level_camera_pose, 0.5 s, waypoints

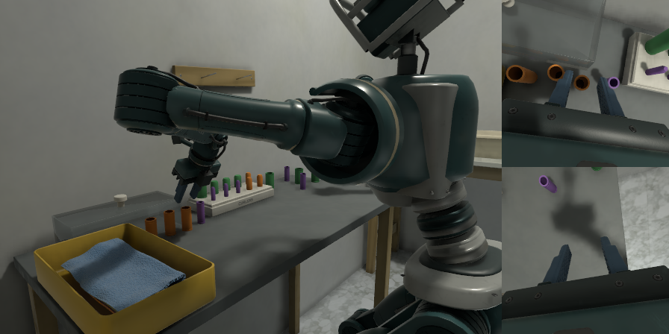R 345 162 1210, -18 97 17, 69 0 73, 47. L -178 249 867, -41 83 39, 69 0 73, 39. Base. Camera 345, 0 20 98, 100 2 0
R586540552482597517569500573047 L456562467459583539569500573039 B500500500

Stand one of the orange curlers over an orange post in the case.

L455572467459582539568500573035
